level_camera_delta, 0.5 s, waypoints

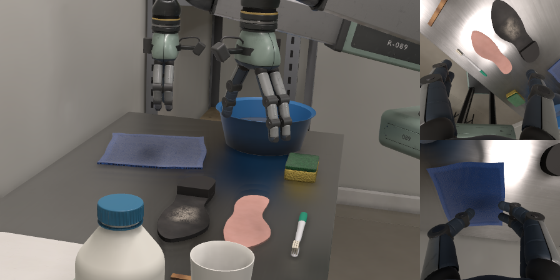R -83 324 1313, 0 100 0, -2 0 -100, 41, tips 0 -36 146, 12 23 147, -12 23 147. L 81 272 996, 0 100 0, -52 0 85, 126, tips 0 75 145, 12 -74 147, -12 -74 147. Camera 462, 1 30 95, 100 -4 0

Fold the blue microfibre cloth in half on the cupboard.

R500500500500500500471t500520496i500487497m500487497 L500500500
